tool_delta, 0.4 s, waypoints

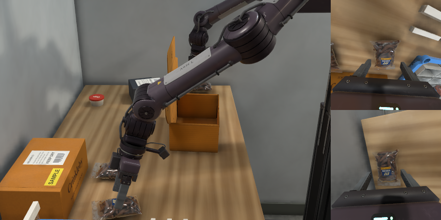R 141 666 1761, 1 99 14, -7 14 -99, 84. L -137 663 887, -31 93 -19, 16 -14 -98, 84. Base. Camera 1501, -1 42 91, 100 2 0

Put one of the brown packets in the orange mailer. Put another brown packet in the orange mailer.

R500504532500500500500 L511494531500500500500
